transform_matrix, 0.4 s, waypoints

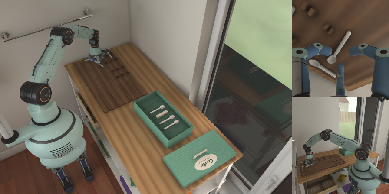R 396 -500 38, 0 0 -100, -29 96 0, 42, tips 0 -29 133, 25 15 132, -26 15 133. Base. Camera -1107 -31 1274, 58 -35 -73, -52 -85 0
matrix: -0.956 -0.293 -0.002 0.396 -0.293 0.956 -0.003 -0.500 0.003 -0.002 -1.000 0.038; gripper: 0.042; thumb: 0.000 -0.029 0.133; index: 0.025 0.015 0.132; middle: -0.026 0.015 0.133
base: 0.000 0.000 0.000

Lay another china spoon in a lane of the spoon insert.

matrix: -0.953 -0.302 -0.003 0.396 -0.302 0.953 -0.002 -0.499 0.003 -0.001 -1.000 0.013; gripper: 0.028; thumb: 0.000 -0.021 0.133; index: 0.018 0.011 0.132; middle: -0.019 0.011 0.133
